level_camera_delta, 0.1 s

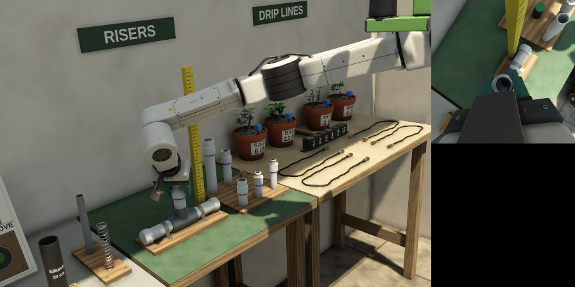R -140 505 1074, 8 82 56, 99 0 -14, 38. Base. Camera 619, -3 33 94, 100 8 0

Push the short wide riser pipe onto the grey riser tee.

R500499499499500500513 B500500500
